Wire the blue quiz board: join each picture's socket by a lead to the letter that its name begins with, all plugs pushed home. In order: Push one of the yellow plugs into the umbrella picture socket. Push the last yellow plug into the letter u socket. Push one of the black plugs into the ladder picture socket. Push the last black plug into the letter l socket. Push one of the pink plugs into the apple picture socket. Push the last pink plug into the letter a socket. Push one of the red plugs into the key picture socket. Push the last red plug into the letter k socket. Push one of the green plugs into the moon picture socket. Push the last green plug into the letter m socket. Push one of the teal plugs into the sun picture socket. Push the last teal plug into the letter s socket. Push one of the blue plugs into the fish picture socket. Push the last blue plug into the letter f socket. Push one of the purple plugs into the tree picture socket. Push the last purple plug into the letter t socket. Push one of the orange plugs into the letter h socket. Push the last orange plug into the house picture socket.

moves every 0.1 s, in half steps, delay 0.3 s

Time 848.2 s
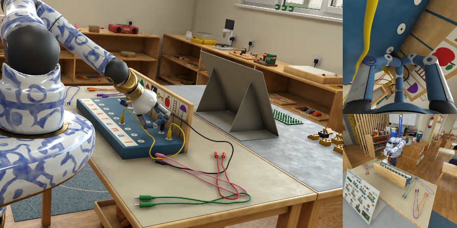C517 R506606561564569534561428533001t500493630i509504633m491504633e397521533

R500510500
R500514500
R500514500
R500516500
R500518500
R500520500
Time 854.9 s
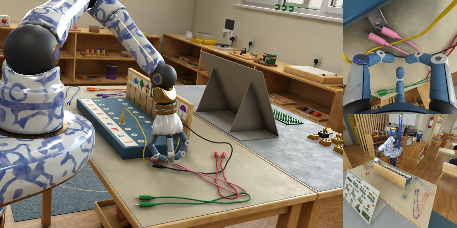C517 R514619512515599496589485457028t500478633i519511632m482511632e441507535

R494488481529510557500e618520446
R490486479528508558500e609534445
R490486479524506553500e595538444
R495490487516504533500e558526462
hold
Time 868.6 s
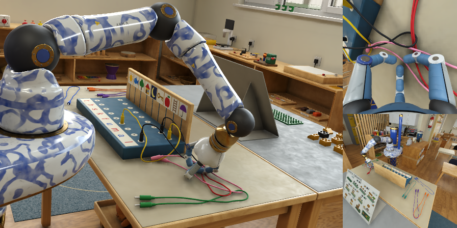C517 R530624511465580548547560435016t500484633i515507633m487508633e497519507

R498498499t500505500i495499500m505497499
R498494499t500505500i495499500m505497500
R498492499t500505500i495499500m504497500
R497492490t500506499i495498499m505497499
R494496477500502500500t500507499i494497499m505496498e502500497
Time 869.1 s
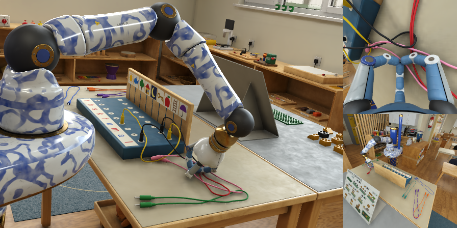C517 R529624511465580548547560435002t500491633i510504633m494504633e497519507

R491498464500512500500t500507498e502494494
R491498457498522499500i493496498e502486490
R491496450498530499500t500505496i496498497m504496496e506484485
R491498447498534499500t500502497m502497497
R488500448500536500500
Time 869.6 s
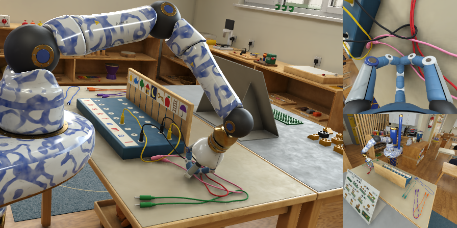C517 R528622507467580550545560433000t500494636i507504635m495505636e497518506

R488502448502536501500t500502497m502497497
R488502450502532501500t500503497i496497497m503498496
R490502454502524501500i495497497m504497496
R492502463500514500500t500504497i495497497
R493502471500506500500i494497496
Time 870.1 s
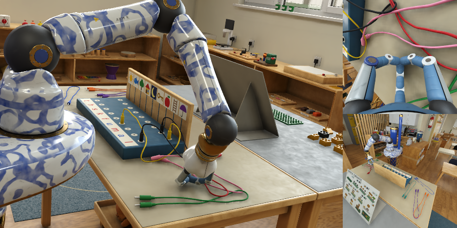C517 R526622492484580557522559423000t500493635i507504635m494504635e499513500

R496500485t500501497i497499497m502499497
R499500494t500495498i502502498m497502498
Rt500492498i506504498m493504498
hold
hold
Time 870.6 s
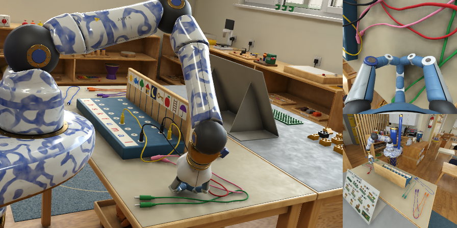C517 R524623484492580560511560421000t500493634i507504634m494504634e502513494

Rm498500500
hold
Rt500497500i503501500m498501500
Rt500494500i505503500m495503500
R500496500i505503500
R500490500
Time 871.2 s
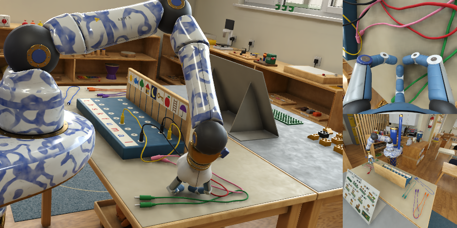C517 R524623483491580559512560421014t500485632i513508632m487507632e502513494

R500484500e494490505
R498468503500498500500e486482512
R497452508500496500500
R488452524500492500500
R480462539500488500500
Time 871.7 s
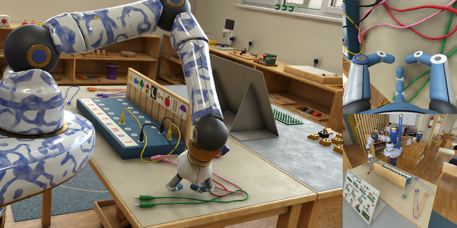C517 R524621483491580559512560421026t500479632i518511632m482510632e502512495

R477474547499490502500
R477482543500494503500
R486490524502496501500
hold
R502500501
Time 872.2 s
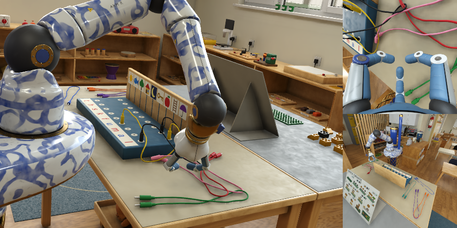C517 R520610492487580558518559421026t500479632i518511632m482510633e494502500

hold
hold
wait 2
R503504517500494500500
R508508535498484499500
R513510548498476499500e490520528
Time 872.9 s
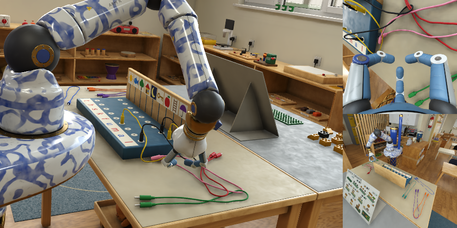C517 R519609494486580558518560422026t500479632i518511632m482510633e492500502

R517512553498472499500
R516514558500466500500
R516518558502464501500
R513526551502470501500
R512532542503476500500
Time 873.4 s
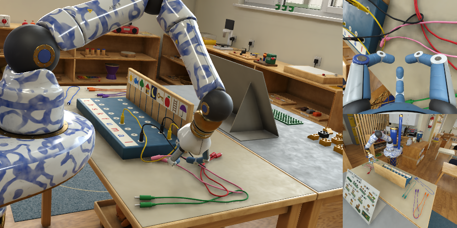C517 R521611504477581554531559426026t500479632i518511632m482510633e490504507

R506536526501484498500
R503536510
R500530503e507526505
R500522500
R500512500
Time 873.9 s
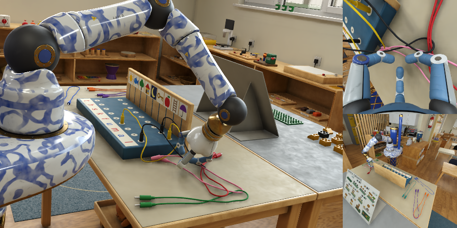C517 R524619516463580547549560437026t500479632i518511632m482510633e492514510

R500504497
R495502489
R489502478500502500500i500502501
R482502466500510500500
R479500461499516502500m499502501
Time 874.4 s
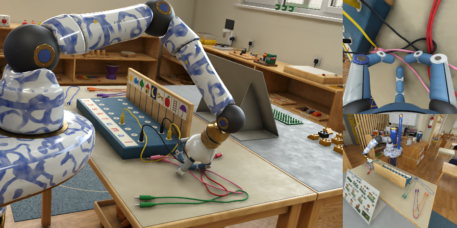C517 R524624516463580547550560437026t500479632i518509632m482510632e493517511

R477500457499520502500m498502501
R478502455500524500500m498502501e504490491
R476502454500526500500m498502501
R476502454499526502500i499502500
R476502454499526502500m498503502
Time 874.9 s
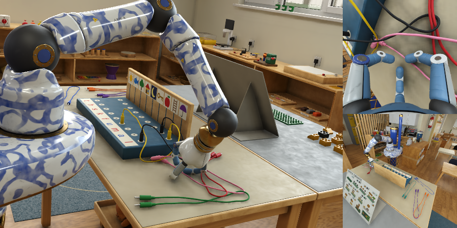C517 R520624508468580551543560432026t500479632i519510633m483510632e494514508

R478502455500524500500
R478502455502522501500i499503501m498503502
R478502458502518501500e515504479
R481502465502510501500e513508485
R486502475502504501500m498504501
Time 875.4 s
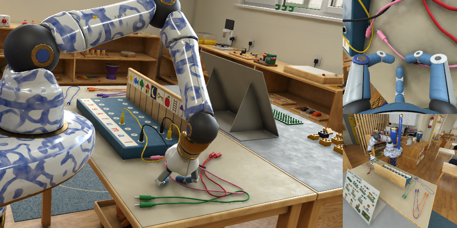C517 R514624496482581556525559424026t500479632i518510633m482509632e496511504

R494500488
R502498501
R505490511i499502500
R507480515500502500500
R505468513500506500500i501499499m501499499
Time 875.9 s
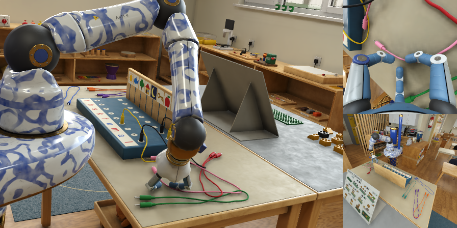C517 R510623488486580559518560422026t500479632i518511633m482510633e499511500

R503462510500514500500i501498499m501498499
R499460512500528500500
R499460516500536500500m501498500e467456509
R496464519502528501500
R496472519502516501500
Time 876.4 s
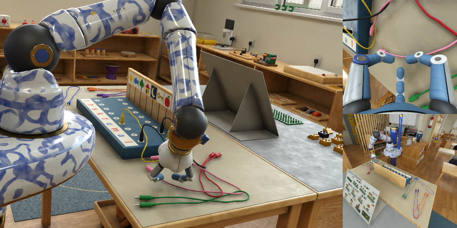C517 R511617491490580559514560421028t500479632i518511633m481512633e495505501

R496484512
hold
R500500500
hold
hold
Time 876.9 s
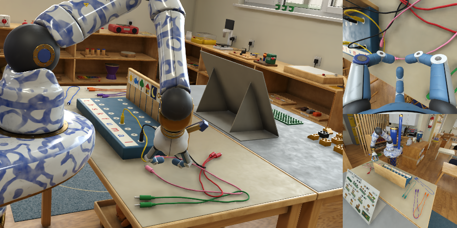C517 R511609495502580560497560420026t500479632i518511632m482511633e488495503

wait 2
R488506504498488499500
R477512506497472498500
R479510505496458499500
R486506502497446500500e501520516
R489504502499442502500
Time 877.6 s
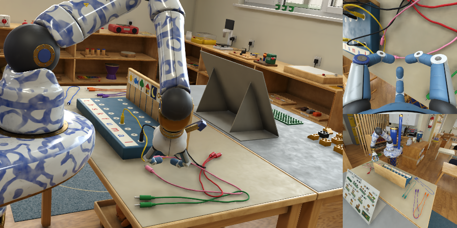C517 R509610496498580560503560420026t500479632i518511632m482510633e488495503

R489504502502442501500
R483508503502452501500
R478510504503466502500
R485506504
R494502501500496500500
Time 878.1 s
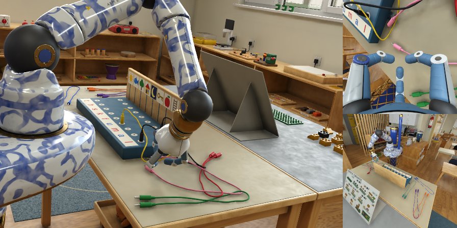C517 R504612496470581551542559431026t500479632i518511632m482510633e488500506

hold
hold
hold
hold
hold
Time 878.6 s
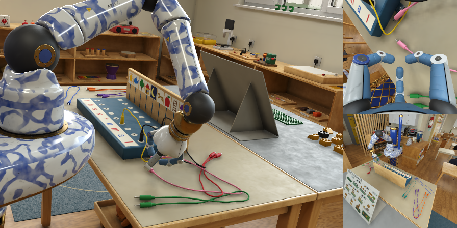C517 R501613497464580548548560436026t500479632i518511632m482510633e488502507

R501508513
R500518524502498501500
R499526529
R499528529e497524518
R498528520
R496528512
R495524507
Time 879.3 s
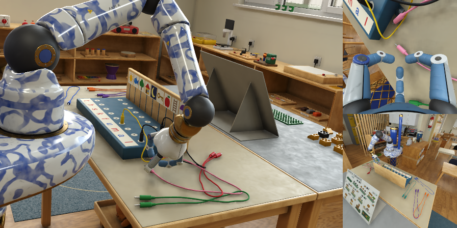C517 R501617501463580548548561437026t500479632i518511632m482510633e488504509

R497518505t500502500i498499500m503499500
R499510502500500500500t500504500i496498500m505497500
R500504500t500504500
R499504502t500504500i496498500m505498500
R499506502t500504500i496498500m505498500
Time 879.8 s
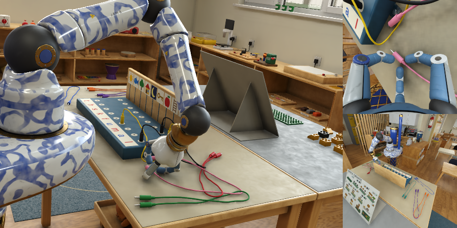C517 R500623504463580548548560437026t500479632i518511632m482510633e489510511

Ri496498500m505498500
Rt500504500i496499500m505499500
Rt500504500i496499500m505499500
R499500502t500504500i496499501m505499500
R499496502t500501499i497500499m503500498
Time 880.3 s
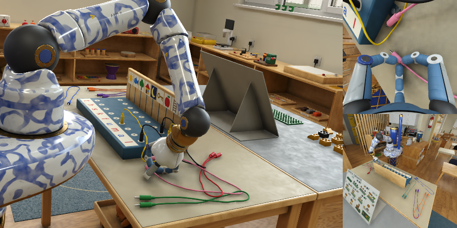C517 R501624504464580548548560437012t500485632i513506632m488505633e489510511

R499490502t500502498i495498496m505498496
R498480499m504498495
R500472497t500504498i493497496m507497495
R500468500
R500470500t500504498i492497496m508496495
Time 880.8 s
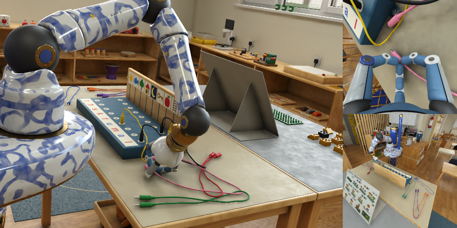C517 R500623505463580548548560437006t500489632i511505633m492504633e489509511

R500482500t500504498i491496494m510496494
Rm511495493e497502505
Rt500503499i490497494
hold
R500496503t500504498
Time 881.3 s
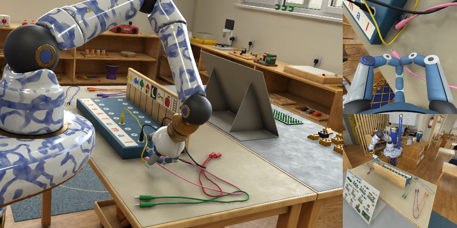C517 R500616504464580548548560437002t500492630i510504632m492503632e486503510

R501480516501498496500i490496493
R500460532504494488500m511495492
R498444548506486475500
R500436556508480461500
R499436558508476454500e407422501
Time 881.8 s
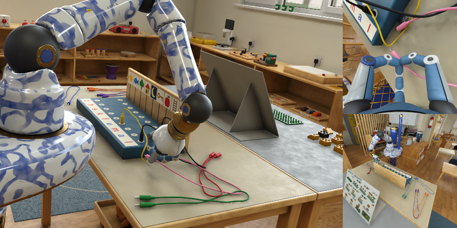C517 R501614506464580548550560437002t500492630i510503633m492503633e484502512

R497442557508474454500e407432496
R498450559505474455500
R498454559500474454500
R496462561499472453500
R497470564496472453500
